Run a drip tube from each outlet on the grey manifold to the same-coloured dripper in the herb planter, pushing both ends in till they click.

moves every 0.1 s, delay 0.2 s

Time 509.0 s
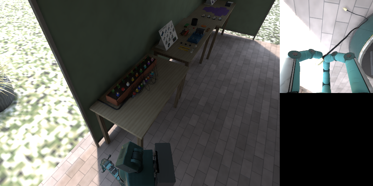C547 R403941395491599494558501419005t500480638i503502635m492505634e464859343

R500479500e500479500
R500480500e500479500
R500482500e499479501
R500484500e498478502
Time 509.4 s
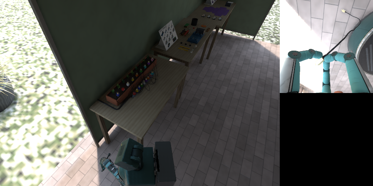C547 R403932395491599494558501419005t500480639i503502635m492505634e464850343

R500488500e498482502
R500492500e499489501
R500495500e500496500
hold
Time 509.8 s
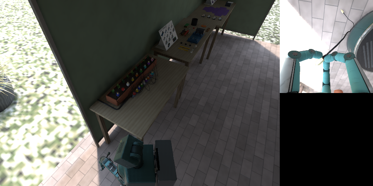C547 R403926395491599494558501419005t500480639i503502635m492505634e464841344

hold
hold
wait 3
R500497500
R500494500e500494500
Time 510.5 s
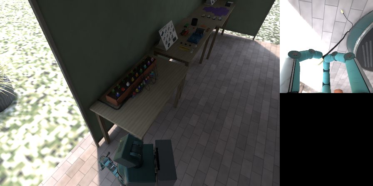C547 R404925395491599494558501419005t500480639i503502635m492505634e464840344

R500490500e500489500
R500487500e499485501
R500484500e500483500
R500480500e500480500
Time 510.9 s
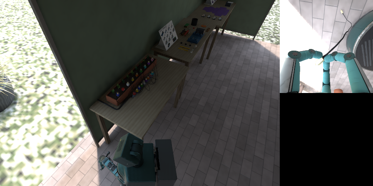C547 R404922395491599494558501419005t500480639i503502635m492505634e464838344

R500477500e500479500
R500474500e501479499
R500474500e502479499
R500476500e501479499
